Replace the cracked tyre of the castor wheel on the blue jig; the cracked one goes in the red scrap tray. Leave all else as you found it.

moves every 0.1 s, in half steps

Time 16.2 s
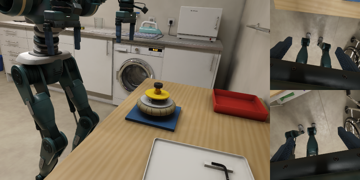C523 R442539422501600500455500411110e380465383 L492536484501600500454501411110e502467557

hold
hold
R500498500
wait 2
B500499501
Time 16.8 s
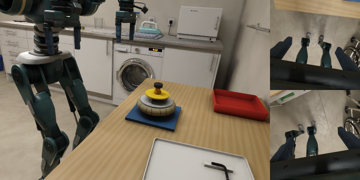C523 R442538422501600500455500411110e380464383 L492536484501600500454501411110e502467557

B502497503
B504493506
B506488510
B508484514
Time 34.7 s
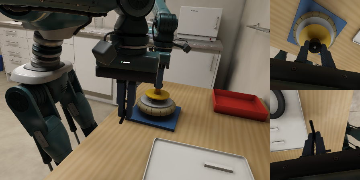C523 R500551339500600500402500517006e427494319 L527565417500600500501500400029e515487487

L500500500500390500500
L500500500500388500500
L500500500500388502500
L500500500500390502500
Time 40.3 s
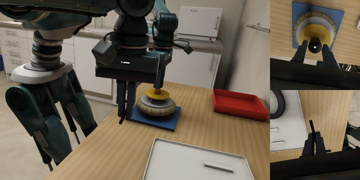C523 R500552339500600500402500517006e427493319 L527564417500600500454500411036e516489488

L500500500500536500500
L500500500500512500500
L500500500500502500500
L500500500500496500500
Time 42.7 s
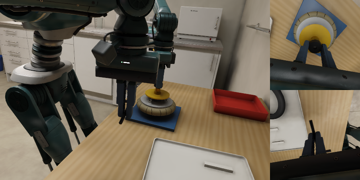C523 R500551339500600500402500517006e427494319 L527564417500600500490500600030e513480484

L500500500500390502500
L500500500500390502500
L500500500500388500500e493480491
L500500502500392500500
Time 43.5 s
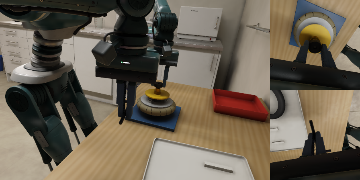C523 R500552339500600500402500517006e427493319 L527564417500600499402500522030e511474481

hold
L500500502500500500510
L500500502500506500507
L500500502500526500500
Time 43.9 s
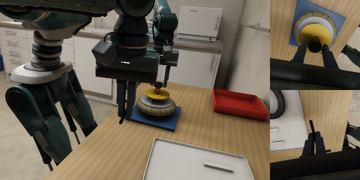C523 R500551339500600500401500517006e427493319 L527564417500600500403500526037e511474481

L500500500500552500500
L500500498500580500500
L500500498500600500500
L500500500500610498500
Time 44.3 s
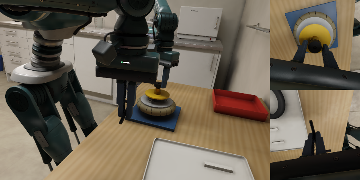C523 R500551339500600500401500517006e427493319 L527564417500600500438500578037e512477483

L500500500500612498500
L500500500500612500500e504514503
L502500500498610500500
L500502500498610500500
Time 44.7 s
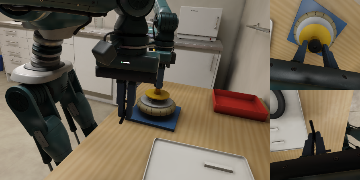C523 R500551339500600500402500517006e427493319 L527564417500600500517500599037e514480485

L498500500500612500500
L500500500500612498500
L502500500498610498500
L500500500498610500500
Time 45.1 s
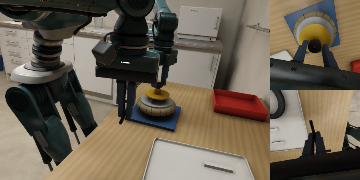C523 R500552339500600500402500517006e427493319 L527564417500600500585500553037e515484486

L498500500500612500500e500504502
L500500500500612498500
L500500498500612498500
L500500500500610500500
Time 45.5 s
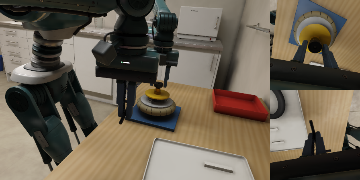C523 R500551339500600500401500517006e427494319 L527564417500600500596500472037e515485487

L500500500500610500500
L500500500498610500500
L500500500498612500500
L500500502500612500500
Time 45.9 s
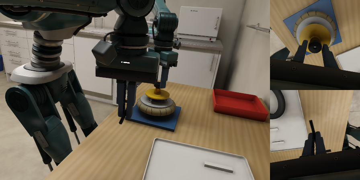C523 R500551339500600500402500517006e427494319 L527564417500600500543500410037e515488488

L500500500500610500500
L500500500500610500500e500504500
L500500500500608498500
L500500500498590498500
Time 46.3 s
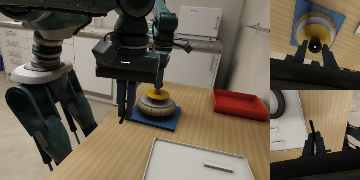C523 R500551339500600500402500517006e427494319 L527564417500600500465500406037e516489488

L500500500500568500463
L500500500500538500500
hold
hold
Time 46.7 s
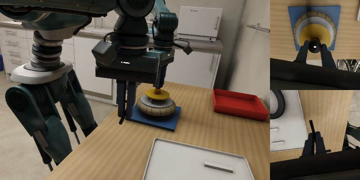C523 R500552339500600500402500517006e427494319 L527564417500600500444500417030e516490488

L500500500500494500500
L500500500500474500500
L500500500500448500500
L500500500500420500500
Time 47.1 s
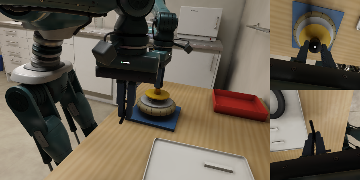C523 R500551339500600500402500517006e427494319 L527564417500600500469500405030e516490488

L500500500500400502500e499490494
L500500500500392502500
L500500500502388500500
L500500500502390502500
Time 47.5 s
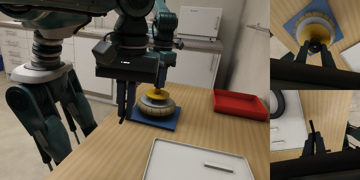C523 R500552339500600500402500517006e427493319 L527564417500600500548500412030e515488488

L500500500500388502500
L500500500500388502500
L500500500502390502500
L500500500502390502500e497488490
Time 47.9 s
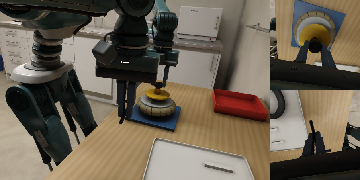C523 R500551339500600500402500517006e427493319 L527564417501600500597499477030e515486487

L500500500500388502500
L500500500500390502500
L500500500500388502500
L500500500500388502500
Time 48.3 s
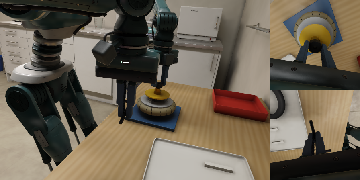C523 R500551339500600500402500517006e427493319 L527564417501600500582499557030e515484486

L500500500500390502500e495484495
L500500500500390502500
L500500500500390502500
L500500500500388500500
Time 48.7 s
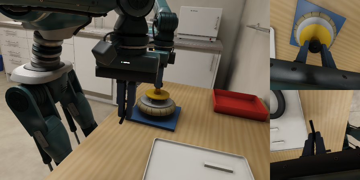C523 R500551339500600500402500517006e427494319 L527564417500600500513500599030e514481485

L500500500500388500500
L500500500500388500500
L500500500500390500500
L500500502500390502500
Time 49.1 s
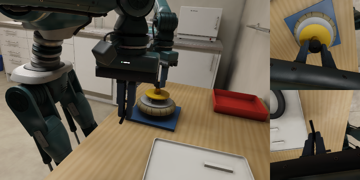C523 R500551339500600500402500517006e427494319 L527564417500600500434500576030e513477483

L500502502500392502500
L500502502502410500500
L500502502502434502500
L500502502500464502500
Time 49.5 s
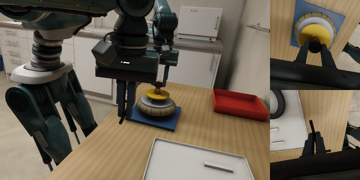C523 R500551339500600500402500517006e427494319 L527563417500600500403501525030e511474482

hold
hold
L500502502500500502510
L500502502500500502507
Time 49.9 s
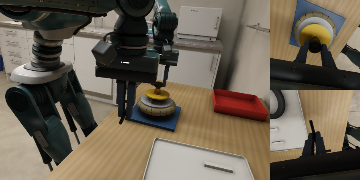C523 R500552339500600500402500517006e427494319 L527564417500600500403500523035e511474481

hold
L502498500500500500500
L500498498500504500500
L500500498500526500500
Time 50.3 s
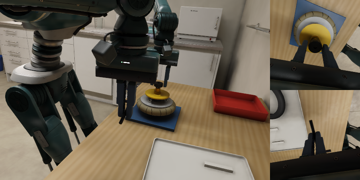C523 R500551339500600500402500517006e427494319 L527564417500600500404500526037e511474482

L500500500500552500500
L500500500500580500500
L498500500500600500500
L500500500498608498500e505508505
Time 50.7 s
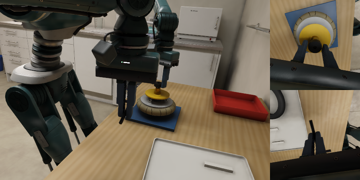C523 R500551339500600500402500517006e427494319 L527564417500600500438500579037e513477483

L500500500498612498500
L500500500500612498500
L500500500500612500500
L500500500500610500500
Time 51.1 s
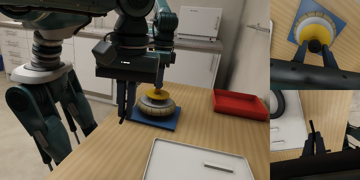C523 R500552339500600500402500517006e427493319 L527564417500600500518500598037e514480485

L500500500498610500500
L500500500500610500500
L500500500500610498500
L500500500498612498500
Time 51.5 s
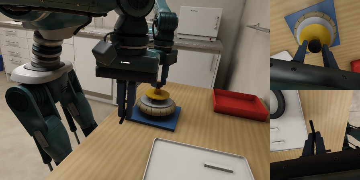C523 R500552339500600500402500517006e427493319 L527564417500600500585500553037e515483486

L500500500498612500500
L500500500500610500500
L500500500500610500500
L500500500500610500500e500504502
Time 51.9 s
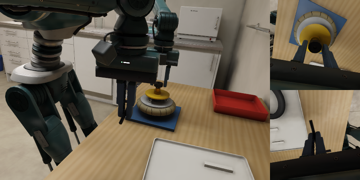C523 R500552339500600500402500517006e427493319 L527564417500600500596500472037e515486487

L500500500498610498500
L500500500498610498500
L500500500500610500500
L500500500500612500500
